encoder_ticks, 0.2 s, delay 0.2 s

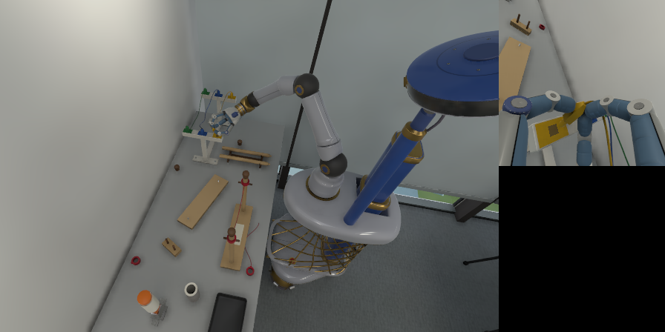R joints 40 36 7 100 79 66 -55, 618 -106 258, 66 67 -34, 75 -63 20, 11, tips 0 -18 133, 8 8 131, -8 9 131. Torso joints 540. Base. Camera 304 786 1175, 9 -62 -78, -98 -20 5
2505,2461,2126,3182,2950,2804,1426,11,0,-18,133,8,8,131,-8,9,131,540,0,0,2048

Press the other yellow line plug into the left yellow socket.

2505,2461,2126,3181,2950,2804,1427,0,0,-9,129,4,3,127,-4,3,128,540,0,0,2048
